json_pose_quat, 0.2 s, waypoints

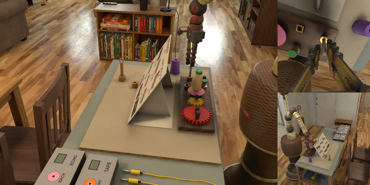R 380 -290 148, 0 0 -100, 0 -100 0, 17. Base. Camera 886 885 751, -16 -83 -53, -98 19 0
{"arm": {"position": [0.380, -0.290, 0.148], "rotation": [0.000, -1.000, -0.001, 0.001], "gripper": 0.017}, "base": [0.000, 0.000, 0.000]}

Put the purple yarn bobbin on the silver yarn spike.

{"arm": {"rotation": [0.000, -1.000, 0.000, 0.001], "gripper": 0.023}, "base": [0.001, -0.001, 0.000]}
